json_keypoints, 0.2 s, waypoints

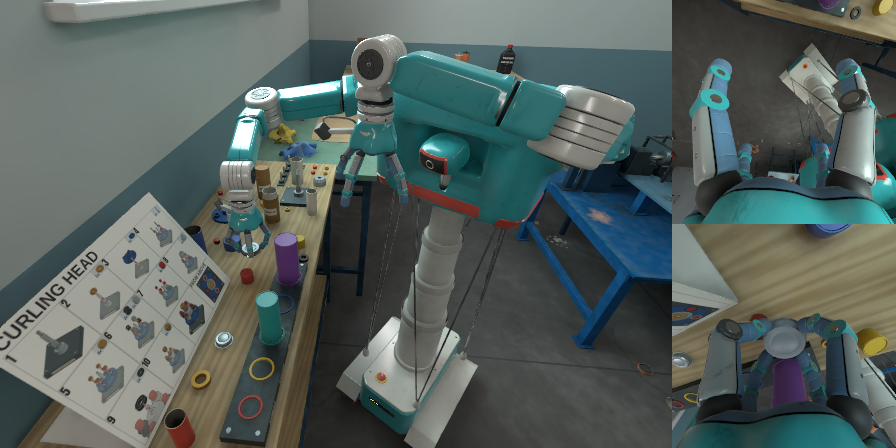R 480 -345 80, -1 0 -100, -82 58 1, 42, tips 0 -27 123, 28 0 123, 0 29 123, -28 0 123. L 418 -23 356, 0 0 -100, 0 -100 0, 126, tips 0 73 123, 73 0 123, 0 -73 123, -73 0 123. Base. Camera 902 287 663, -64 -51 -57, -63 77 2
{"right": {"points": [480.7, -345.8, 200.0, 505.4, -363.5, 79.7, 454.5, -327.4, 80.2], "thumb": [0.0, -27.2, 122.8], "index": [28.0, 0.0, 122.8], "middle": [0.0, 28.6, 122.7], "ring": [-27.6, 0.0, 122.7]}, "left": {"points": [417.8, -23.0, 475.8, 417.7, -96.0, 355.7, 417.7, 50.1, 355.8], "thumb": [0.0, 72.7, 123.1], "index": [72.8, 0.0, 123.1], "middle": [0.0, -72.8, 123.1], "ring": [-72.8, 0.0, 123.1]}, "base": [0.0, 0.0, 0.000]}

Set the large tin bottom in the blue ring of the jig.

{"right": {"points": [546.6, -294.7, 203.6, 567.0, -306.2, 83.5, 525.2, -283.7, 83.7], "thumb": [0.0, -21.0, 120.9], "index": [18.9, -1.0, 119.8], "middle": [0.0, 20.4, 120.5], "ring": [-17.7, -1.0, 119.1]}, "left": {"points": [418.6, -22.8, 475.5, 418.4, -95.8, 355.5, 418.5, 50.3, 355.5]}, "base": [-0.5, 0.0, 0.000]}
